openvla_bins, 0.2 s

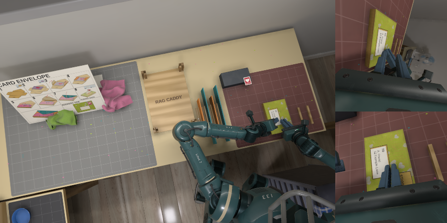R 602 53 1265, -16 -52 84, 97 -23 4, 4. L 521 46 1202, 75 -26 61, 56 -24 -79, 24. Base. Camera 2092, 0 -16 -99

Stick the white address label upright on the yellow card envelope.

125 124 124 128 128 128 16 121 113 129 137 118 104 56 128 128 128
